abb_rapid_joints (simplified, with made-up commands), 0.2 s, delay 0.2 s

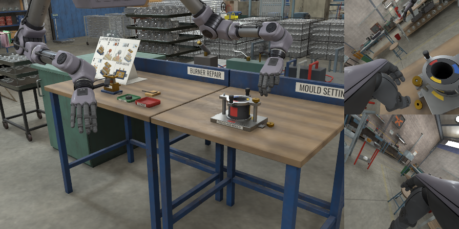R joints -42 12 130 150 45 -130, 282 -264 142, 26 -13 -95, 87 -40 30, 96, tips 15 -12 123, 26 105 124, 5 106 125, -16 106 122, -40 102 103. L joints 8 40 83 75 -85 -79, 429 438 154, 1 1 -100, -28 96 1, 37, tips 15 -21 124, 23 -73 125, 5 -73 125, -11 -40 66, -27 -38 59. Torso joints 627. Base. Camera 1282 -689 552, -75 57 -33, 61 79 -4
T_ROB_R: MoveAbsJ [-42.1,11.9,130.2,150.1,45.2,-130.5], v10, fine, tool0;
T_ROB_R: g_MoveTo 96.0;
T_ROB_R: Set_thumb [15.0,-12.1,123.1];
T_ROB_R: Set_index [25.9,105.4,124.4];
T_ROB_R: Set_middle [5.0,106.3,125.3];
T_ROB_R: Set_ring [-16.1,106.2,121.7];
T_ROB_R: Set_little [-39.7,102.0,103.2];
T_ROB_L: MoveAbsJ [8.0,40.4,83.3,75.4,-84.7,-79.1], v10, fine, tool0;
T_ROB_L: g_MoveTo 37.4;
T_ROB_L: Set_thumb [15.0,-20.7,124.4];
T_ROB_L: Set_index [22.8,-73.1,125.0];
T_ROB_L: Set_middle [5.0,-73.1,125.5];
T_ROB_L: Set_ring [-11.3,-40.3,65.6];
T_ROB_L: Set_little [-27.1,-38.0,59.3];
Set_torso [627.4];
Set_base [0.0,0.0,0.0];

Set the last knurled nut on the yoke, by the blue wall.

T_ROB_R: MoveAbsJ [-42.0,11.8,130.2,150.1,45.2,-130.5], v10, fine, tool0;
T_ROB_L: MoveAbsJ [8.0,35.6,73.0,69.7,-68.6,-70.0], v300, fine, tool0;
T_ROB_L: g_MoveTo 37.5;
T_ROB_L: Set_thumb [15.0,-20.2,124.6];
T_ROB_L: Set_index [23.3,-73.9,125.0];
T_ROB_L: Set_ring [-11.6,-40.6,65.0];
T_ROB_L: Set_little [-27.2,-38.0,59.3];
Set_base [0.0,0.2,0.0];
